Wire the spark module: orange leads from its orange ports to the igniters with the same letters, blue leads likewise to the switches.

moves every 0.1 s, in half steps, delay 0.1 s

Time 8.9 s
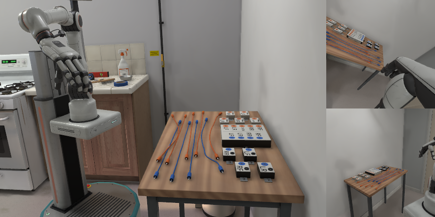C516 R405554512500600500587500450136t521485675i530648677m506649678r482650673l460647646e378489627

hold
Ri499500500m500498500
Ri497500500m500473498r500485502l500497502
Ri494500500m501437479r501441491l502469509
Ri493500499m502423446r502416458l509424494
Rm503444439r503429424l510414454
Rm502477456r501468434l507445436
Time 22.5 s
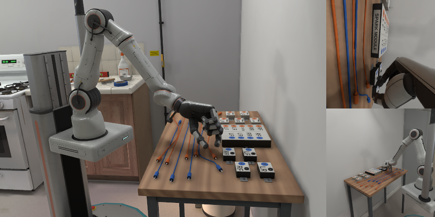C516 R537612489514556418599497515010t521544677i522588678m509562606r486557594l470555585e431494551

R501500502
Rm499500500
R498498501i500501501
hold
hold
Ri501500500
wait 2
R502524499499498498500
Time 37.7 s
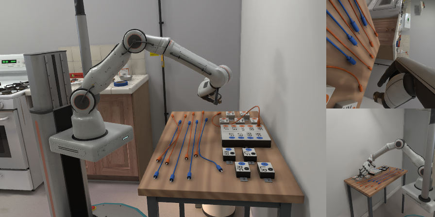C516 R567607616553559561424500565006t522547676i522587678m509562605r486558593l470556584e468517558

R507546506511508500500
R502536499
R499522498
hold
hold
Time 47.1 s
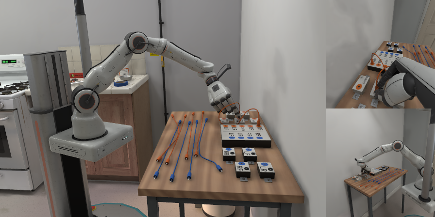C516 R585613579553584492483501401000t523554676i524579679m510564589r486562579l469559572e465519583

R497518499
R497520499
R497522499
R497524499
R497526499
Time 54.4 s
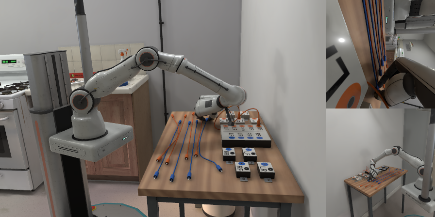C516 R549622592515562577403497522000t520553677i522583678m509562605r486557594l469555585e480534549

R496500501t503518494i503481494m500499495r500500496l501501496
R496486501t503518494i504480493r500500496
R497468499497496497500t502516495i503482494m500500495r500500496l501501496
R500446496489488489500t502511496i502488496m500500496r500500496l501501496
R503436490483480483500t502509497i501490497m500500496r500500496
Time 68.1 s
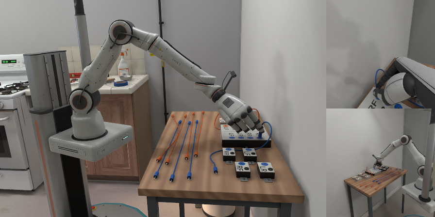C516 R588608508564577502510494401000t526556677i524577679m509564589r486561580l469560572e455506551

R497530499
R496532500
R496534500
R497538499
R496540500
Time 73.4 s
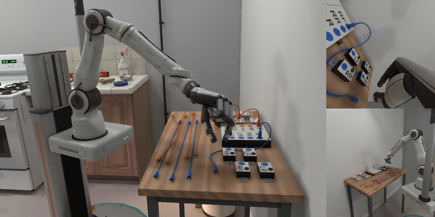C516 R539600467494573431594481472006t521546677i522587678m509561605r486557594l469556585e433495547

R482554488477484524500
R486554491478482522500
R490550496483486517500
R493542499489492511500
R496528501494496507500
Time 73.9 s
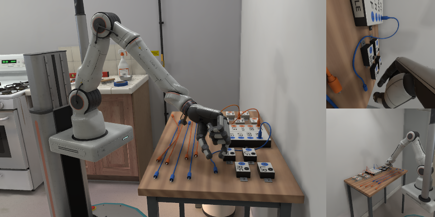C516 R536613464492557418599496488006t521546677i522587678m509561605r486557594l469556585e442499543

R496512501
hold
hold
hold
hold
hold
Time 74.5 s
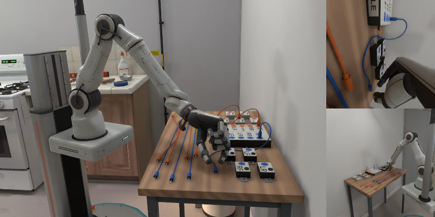C516 R536616464492556417599498489006t521546677i522586678m509561605r486557594l469556585e443500543

hold
R500510500499500498500
R500524500
R500530500
R498526501
R496518500
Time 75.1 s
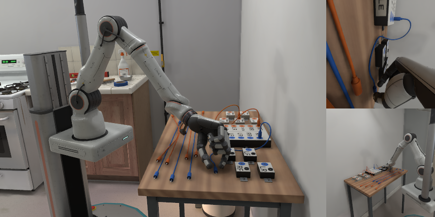C516 R536622464492556417599497489006t521546677i522586678m509561605r486557594l469556585e447502541

R496510500
R497506499
Rt502500500
hold
Rt503500500
Rt502504500i500498500
Rt502506500i500496500
Ri501495500
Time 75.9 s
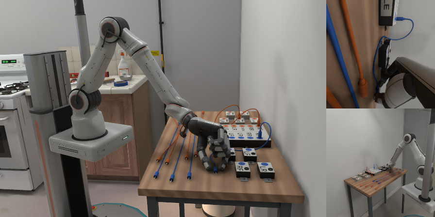C516 R536623464492555417599497489005t519547677i522586678m509561605r486557594l469556585e448503541

Rt502506500i501494500
Rt502506500i501493500
Rt501506500i501492500
Rt501504499i501494498
Rt502511496i502487495m500500497r500500497l501500497
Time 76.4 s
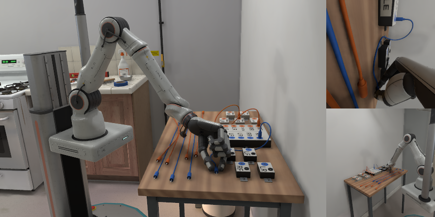C516 R536623464493555417599497489000t520553678i522582680m509561605r486557594l469556585e448503541

Rt503519493i504480492m500499495r500500496
Rt503520492i504477491r500500496l501501496
Rt503520493i504476491m500500495r500500496l501501496
Ri504477491m500500495r500500496
Rr500500496l501501497
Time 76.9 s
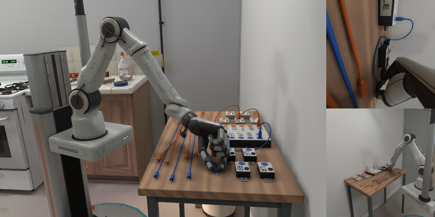C516 R536623464493555417599497489000t520555676i522582679m509561599r486557588l470557580e448503541

Rm500500496r500501496l500501497
Rm500500496r499501496l500501497
Rm500500496r499501496l500501497
Rm500501496r499501496l500501497
R494502500
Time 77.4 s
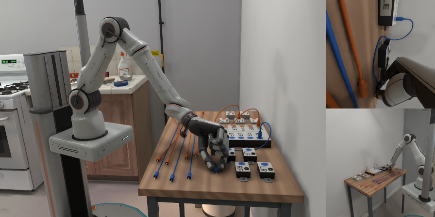C516 R536623464493555417599497489000t520555676i522581679m510561593r486558582l470558575e448503541

R494488500504502499500t503518494i504479492m500501497r500502498l500501498
R496470500507506495500t503517494i504480493m500502498
R499456498512512487500i503481494r500502499
R499456498516518481500t502515495i502483494
R499460496519522477500t502510497i501488496
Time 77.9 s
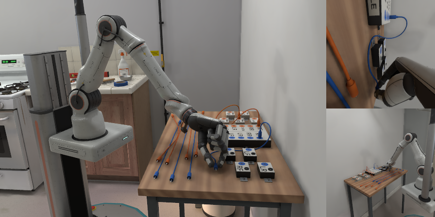C516 R536617464491561421598491482000t521554676i523581679m510564589r486560580l469560572e442499543

R500460496518524476500t501507498i501491497
R502458495518522476500
R501462497519522477500t502510498i502489497
R501460497518522476500t502508498i502491498
R501460497518522476500i501491497
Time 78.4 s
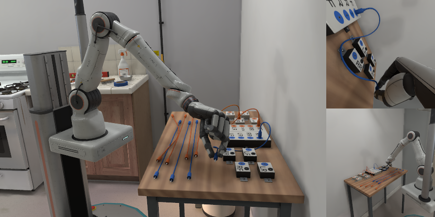C516 R537607464492576436587475459000t521553677i523581679m510564589r486561580l469560572e437496545

R500462496517522478500t501510497i501490497
R500462496519522477500
R502462495518522476500t502511496i502489496
R502462495516522476500t502513496i502488496
R507464495517522478500t502514496i502486495
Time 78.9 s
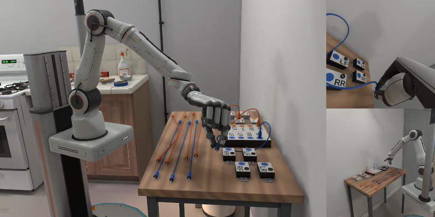C516 R538598463499587451569465437000t521553677i523580679m510564589r486561580l469560572e432494546

R511466496519522477500t502516495i502485495
R516472496518522476500t502517494i502484494
R519476494518522476500
R523484493519520477500t503516495
R527490493519520477500
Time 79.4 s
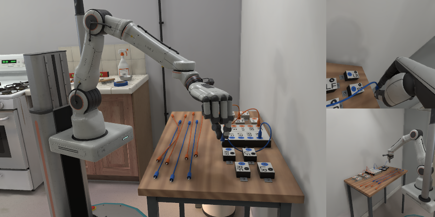C516 R543591463511594467546465418000t520554677i523580679m510564589r486561580l469560572e432495545

R527498493516522476500
R526504494516522476500
R524510495518522476500
R522516496518522476500
R516524496518522476500
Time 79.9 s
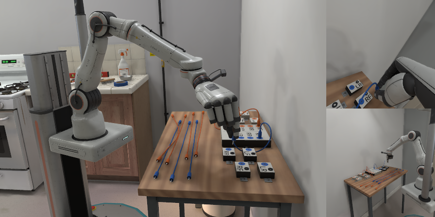C516 R552592462527594479520473406000t521553677i523580678m510564589r486561580l469560572e438498543

R507528497518520476500
R501530497518520476500
R499532498518522476500
R499532498518522476500
R499534498517520478500
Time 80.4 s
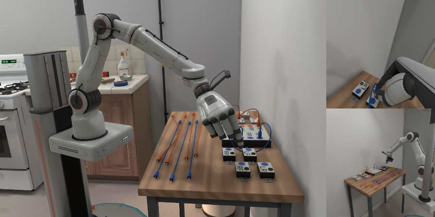C516 R555601461545588488495489401000t521553677i523580678m510564589r486561580l469560572e442500540

R497536499515516483500
R496534500510512487500
R496518500t502514496i502486496
Rt501509497i501491497
R498498501500500500500t501508498i501492498
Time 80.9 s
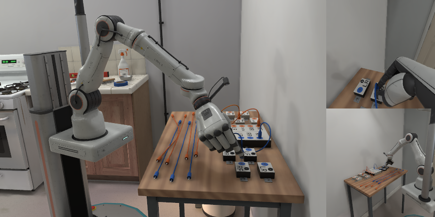C516 R556608461555583490483499401000t521553677i523581679m510564589r486561580l469560572e444501539

hold
Rm500499501
Rr500500501l501499501
hold
R498498501
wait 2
R499504503t502510497i502490497r499501499
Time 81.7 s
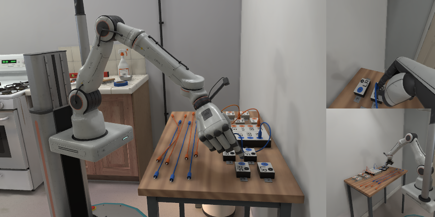C516 R556608461554583490483500401000t520553677i522581679m510563590r486560581l469559573e444501539

R500508504499500503500m499501499l500501499
R500510504
R499508503
R498510501
R497510499
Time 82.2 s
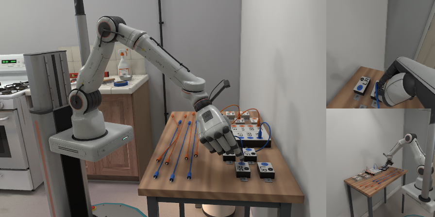C516 R556611462553584490483499401000t521553677i523581679m509564589r485561580l469560572e446502538

R496514500t501511497i501489496
R496520501t502513496i502487495
Rt501515495i502485495
Rt501517494i502484494
R496510501t501519494i502482494r500500499
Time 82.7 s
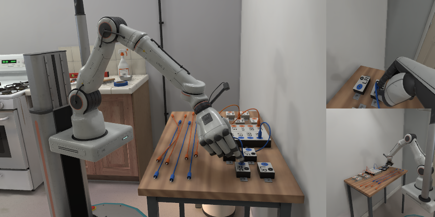C516 R556613462554584490483499401000t521554677i523580679m509564589r485561580l469560572e446503538

Rt502520493i504480492
Rt502523492i504476491
Rt504531487i506468486
R497512499t503532487i505468486
R497514499
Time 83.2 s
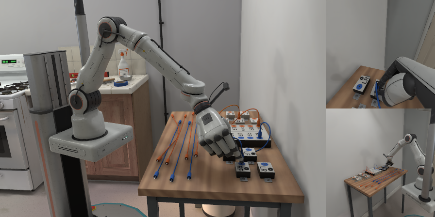C516 R556613462554584490483499401000t522554676i523580678m509564589r486561579l469560572e446503538

R496516501
R496520501
R498522501
R496524501
R496526501
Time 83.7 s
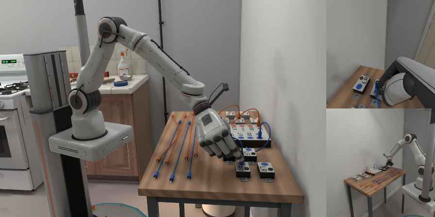C516 R555614462554583489483499401000t522555676i524580679m509564589r486561579l469560572e447503538

R496528501
R498526501
R496526501
R496530501
R496530501
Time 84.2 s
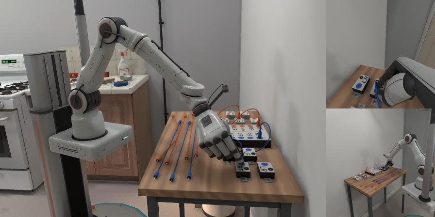C516 R555615462555583489483498401000t523555676i525580679m509564589r486561579l469560572e447503537

R494528502
R496518501
R498506501
R499504503503500501500
hold
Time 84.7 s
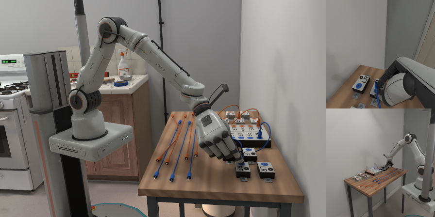C516 R555615462554583490483499401000t522555676i524580679m509564589r486561579l469560572e447503538

R496506501
hold
Rt502524491i503475490
R496504501t501508497i501491497
R496502501t500499500i500501500
Rt500499500
R494498502t500498500i500501500
R484488504499498503500t500498500i500502500
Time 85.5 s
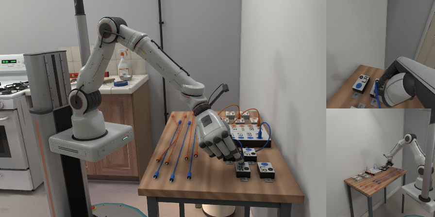C516 R555615462554583490483499401000t522553677i525583679m509564589r486561579l469560572e446503538

R476476505496496506500t500495500i499505499m500499502r500499502l500499502
R473464509490490513500t499495500i498504499m500501505l500500504
R476460510487484520500m500500507r500497509l500498505
R480458510484480524500m500498511r500498506l502497508
R486458512484480526500t500499500m500498509
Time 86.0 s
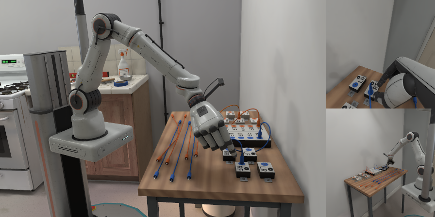C516 R549606464543589487496488401007t521547676i523587678m509563597r486558587l469557578e439498542

R488458513484480526500i499499500m500501505r500500503l501500504
R491456514482480524500m500500503r500500503l500500503
R490458517482480524500m500500503r500500503
R487460522484480524500m500499502r500500503
R484468526484480526500m500500502r500500503l501499501
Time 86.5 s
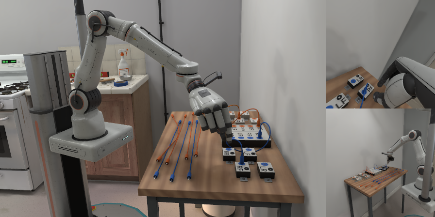C516 R545595468524595479519474405006t521547676i522586678m509562604r486558591l469556584e433495546

R480474530484480526500
R477482535484480524500r500499502
R475486536484480524500
R474492538484480524500
R476496537484480524500
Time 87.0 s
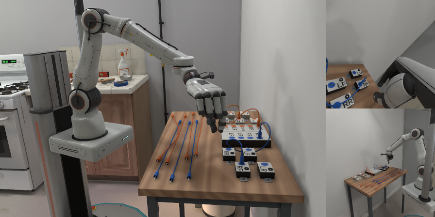C516 R538590477507594466544467416006t521547676i522586678m509562605r486557594l470555584e427492551

R474500538484480526500
R474502538484480526500
R474504538484480526500
R474510538484480526500
R474514538484480526500
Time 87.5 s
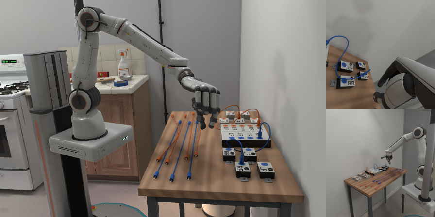C516 R531591487493587451567468433006t521547676i522586678m509562605r486557594l470555584e422491555

R475520534484480524500
R478526530484480524500
R481532527484480526500
R485538523484480526500
R487544520484480526500
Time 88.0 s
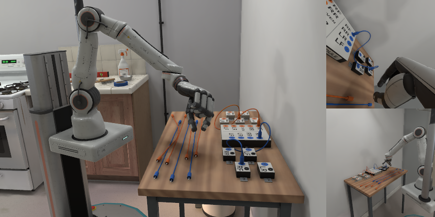C516 R525598494484575435585477452006t521547676i522586678m509562605r486557594l470555584e423491556

R489544515484482526500
R490546513484480526500
R493546509485480523500
R493548509485482523500
R496544506488486518500
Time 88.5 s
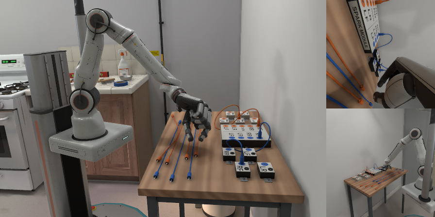C516 R523610497481559422596493471006t521547676i522586678m509562605r486557594l470555584e433494557

R497538503494490511500
R498520501
R497506499500498500500
R497498499
hold
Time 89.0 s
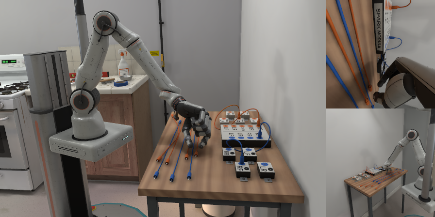C516 R523616498482556419597497476006t521547676i522586678m509562605r486557594l470555584e437496557

R499500498
R503512497500502500500
R509522494
R507524495500502500500
R503518497
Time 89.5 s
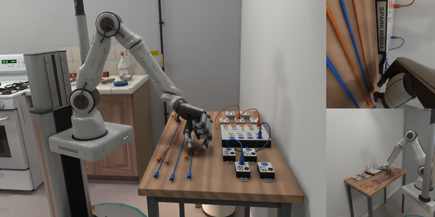C516 R525620497481556419597497475006t521547676i522586678m509562605r486557594l470555584e442498557

R506510500
R512504497
R507508497
R501512497
R499508498
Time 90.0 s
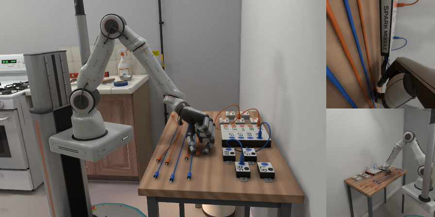C516 R527622496481556419597497475007t520546677i522586678m509562605r486557594l470555584e445499557

R499504498
hold
Rt503501500
R496502500t502503500i500497500
R494502500t502505500i501495500
R491504499t502505500
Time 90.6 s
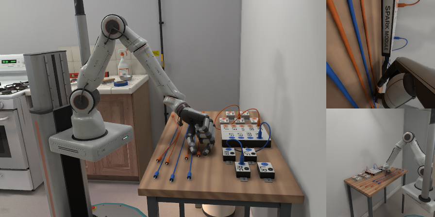C516 R527623496481555419597497475007t519546677i522586679m509562605r486557594l470555584e446500557

R489504500t502505500i501493500
Rt502505500i501492499
Rt501505500i501491499
Rt501505500i501490499
Rt502505498i502491497
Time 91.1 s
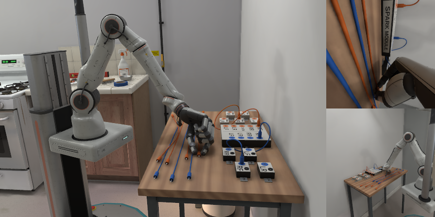C516 R526623497481555419597496475000t520552677i522582680m509562605r486557594l470555584e445499557

Rt503512496i503485494m500500496r500501497l500501497
Rt503519493i504478491r500500496l501501496
Rt503520493i504476491m500500495r500500496
R493504499t503518494i504477492m500500495r500500496l501501496
R493490499503500501500t503516494i504478492r500500496
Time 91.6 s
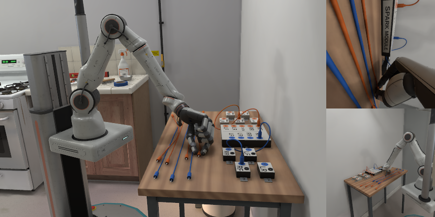C516 R526623497481555419597496475000t520554676i522581679m509562601r486557590l470556581e445499557

R493472499506502498500t502515495i503479493m500500496r500501496l501501497
R500446500512508491500i503481493m500500496r500501496l500501497
R505428502519512484500t501512497i502485495m500500496r500501496l500501497
R514420507526514479500m500500496r500501496l500501497
R520420512528516478500i502486495m500500496r500501496l500501497
